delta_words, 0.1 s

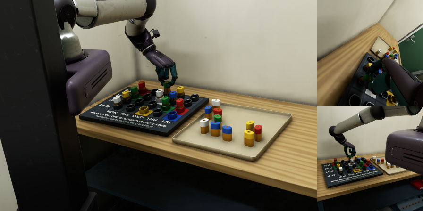R -18 553 1536, 0 100 0, 84 0 -54, 15, tips 15 31 124, 24 61 125, 6 61 125, -10 43 56, -22 42 51. Camera 629, -3 39 92, 100 9 0

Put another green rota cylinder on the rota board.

R down 14 close 15t501512497i499494498m500494497r500500500l501499501
